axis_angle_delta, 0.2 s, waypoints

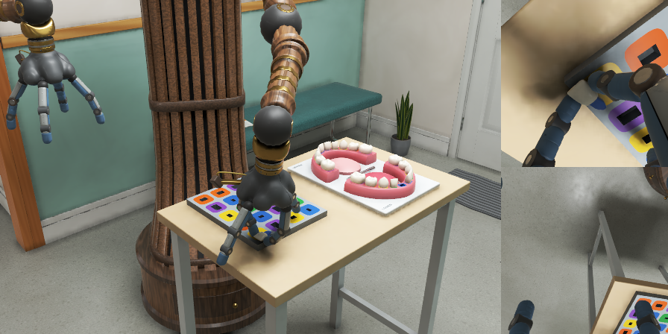R 557 -378 231, 0 0 -100, 0 100 0, 195, tips 0 -110 179, 109 0 179, 0 109 179, -109 0 179. L 861 104 32, -12 -7 -99, -74 -66 14, 19, tips 0 19 178, 131 0 169, 0 -19 178, -132 0 168. Base. Camera 1859 -44 689, -89 11 -43, 13 99 -2

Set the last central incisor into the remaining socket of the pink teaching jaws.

right position: 0.0 0.0 0.0; rotation: -0.69 -0.72 0.00 0.1
left position: 0.0 0.0 0.0; rotation: 0.10 -0.46 -0.88 0.3; gripper: 0.4; thumb: 0.0 -0.3 -0.1; index: -0.3 0.0 0.2; middle: 0.0 0.5 -0.2; ring: 0.4 0.0 0.3
base: 0.0 0.0 0.0
